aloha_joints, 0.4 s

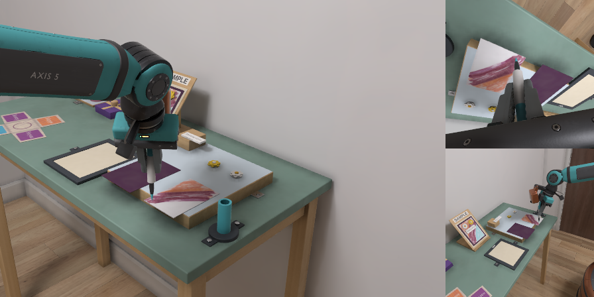R joints -14 -5 112 15 56 -42, 633 188 86, 25 28 -93, -75 66 0, 15. Camera 200 -510 514, 60 68 -43, 76 -65 4
[-0.236, -0.091, 1.948, 0.267, 0.980, -0.729, 0.13]

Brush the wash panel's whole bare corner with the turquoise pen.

[-0.236, -0.091, 1.955, 0.266, 0.972, -0.731, 0.00]
